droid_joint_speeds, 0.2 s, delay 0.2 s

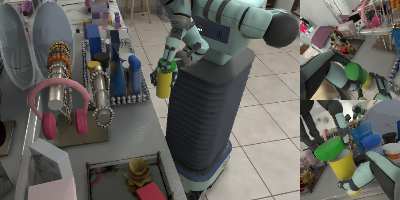R joints 133 12 -117 113 -160 108 8, 484 52 118, 79 45 -42, 49 -87 1, 42, tips 13 11 105, 17 65 105, 3 67 105. L joints 108 47 -70 112 119 -129 163, 482 55 202, 7 -13 -99, -87 -49 0, 50, tips 12 -11 105, 18 -73 107, 4 -74 105. Torso joints 239. Camera 1097 476 648, -61 -48 -63, -64 77 3

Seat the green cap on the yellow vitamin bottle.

[0.00, 0.00, 0.00, 0.00, 0.00, 0.00, 0.00, 0.66, 0.000, 0.000, 0.000, 0.000, 0.000, 0.000, 0.000, 0.000, 0.000, 0.05, -0.12, -0.10, -0.12, 0.09, -0.04, -0.01, 0.56, 0.000, 0.000, 0.000, 0.000, 0.000, 0.000, 0.000, 0.000, 0.000, 0.000]
